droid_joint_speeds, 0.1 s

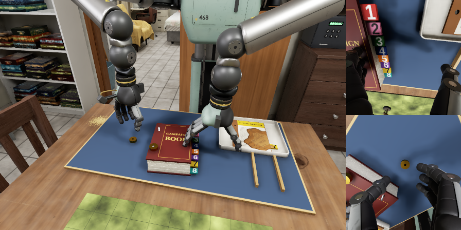R joints 104 49 -121 115 -68 0 -76, 460 -269 103, -1 -1 -100, -65 -76 1, 58, tips 0 -36 145, 23 34 146, 0 40 146, -23 34 147. L joints 95 12 -114 94 -63 3 81, 496 8 73, 1 -6 -100, 2 100 -6, 126, tips 0 85 139, 23 -82 142, 0 -82 142, -23 -82 142. Torso joints 720. Base. Camera 1013 -24 506, -83 -15 -54, -17 99 -1

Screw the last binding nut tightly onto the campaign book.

[-0.29, -0.02, -0.07, -0.14, 0.23, -0.24, -0.11, 0.56, 0.000, 0.000, 0.000, 0.000, 0.000, 0.000, 0.000, -0.017, -0.001, 0.000, 0.000, 0.000, 0.00, 0.00, 0.00, 0.00, 0.00, 0.00, 0.00, 0.00, 0.000, 0.000, 0.000, 0.000, 0.000, 0.000, 0.000, 0.000, 0.000, 0.000, 0.000, 0.000, 0.001, 0.000, 0.000, 0.00]
